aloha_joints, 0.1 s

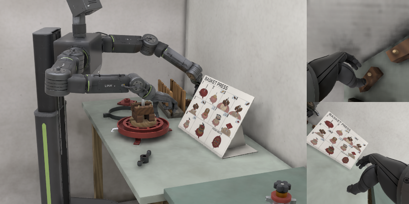R joints 84 90 -89 117 90 -33 4, 491 -330 229, 20 19 -96, 89 38 26, 59, tips 12 4 105, 20 75 105, 6 75 106, -9 34 55, -18 33 50. L joints 88 35 -122 57 63 -72 78, 618 419 79, -28 24 -93, -65 -76 0, 33, tips 12 -16 105, 20 -62 105, 5 -62 106, -9 -34 56, -18 -32 50. Torso joints 700. Base. Camera 625 -2110 847, -10 95 -31, 99 11 1
[1.543, 0.609, -2.129, 0.997, 1.105, -1.254, 1.365, 0.41, 0.012, -0.016, 0.105, 0.020, -0.062, 0.105, 0.005, -0.062, 0.106, -0.009, -0.034, 0.056, -0.018, -0.032, 0.050, 1.464, 1.565, -1.551, 2.037, 1.570, -0.580, 0.061, 0.73, 0.012, 0.004, 0.105, 0.020, 0.075, 0.105, 0.006, 0.075, 0.106, -0.009, 0.034, 0.055, -0.018, 0.033, 0.050, 0.700, 0.000, 0.000, 0.000]

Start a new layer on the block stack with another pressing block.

[1.537, 0.606, -2.128, 0.992, 1.103, -1.250, 1.367, 0.42, 0.012, -0.016, 0.105, 0.020, -0.062, 0.105, 0.005, -0.062, 0.106, -0.009, -0.034, 0.055, -0.017, -0.032, 0.050, 1.464, 1.565, -1.551, 2.036, 1.571, -0.580, 0.061, 0.73, 0.012, 0.004, 0.105, 0.020, 0.075, 0.105, 0.006, 0.075, 0.106, -0.009, 0.034, 0.055, -0.018, 0.033, 0.049, 0.700, 0.000, 0.000, 0.000]
